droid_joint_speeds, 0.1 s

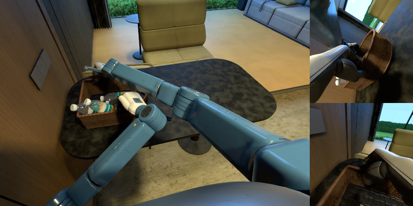R joints 62 3 -64 52 34 -38 62, 1002 156 889, 16 49 -86, 99 -4 16, 0, tips 21 62 175, 29 84 177, 5 82 177, -18 82 172, -39 83 155. L joints 28 3 -55 106 -40 -101 38, 698 -8 895, 33 45 -83, -92 -3 -38, 3, tips 21 -59 176, 29 -79 178, 6 -86 178, -17 -92 172, -39 -82 155. Torso joints 402. Camera 142 -19 1516, 67 -17 -72, -25 -97 0

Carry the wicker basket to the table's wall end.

[0.12, -0.28, -0.12, -0.49, 0.29, 0.18, -0.31, 1.00, 0.000, 0.000, 0.000, 0.000, 0.000, 0.000, 0.000, 0.000, 0.000, 0.000, 0.000, 0.000, 0.000, 0.000, 0.000, 0.00, 0.05, 0.03, -0.12, -0.04, -0.01, 0.05, 1.00, 0.000, 0.000, 0.000, 0.000, 0.000, 0.000, 0.000, 0.000, 0.000, 0.000, 0.000, 0.000, 0.000, 0.000, 0.000, -0.006]
